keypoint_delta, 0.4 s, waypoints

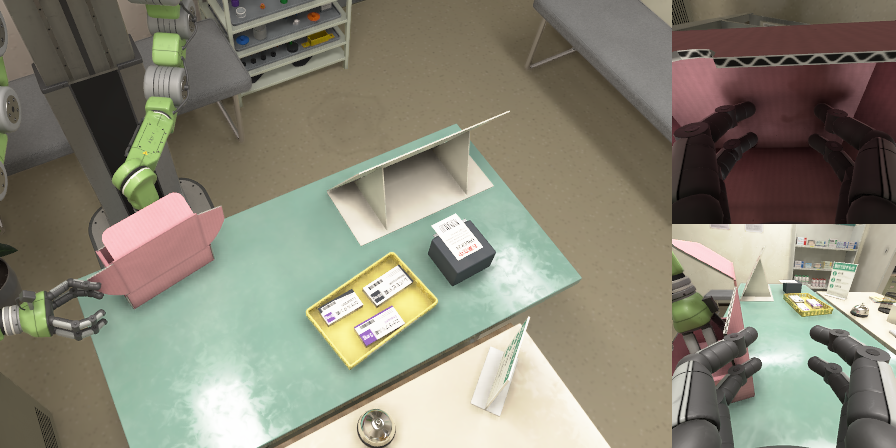R -475 1252 573, 94 17 30, 32 -8 -94, 52, tips 19 -34 147, 18 34 147, -18 34 146, -18 -33 147. L -378 1393 773, 15 96 -23, 83 1 56, 58, tips 19 37 147, 18 -37 146, -18 -37 147, -18 36 146. Base. Camera 2266, 2 85 53, 100 -3 0

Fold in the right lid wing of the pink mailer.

R510503524472499535497506535t500500500i500500500m500500500r500499500 L501516503487500492516501512t501494500i500509501m500500500r500500500 B500500500
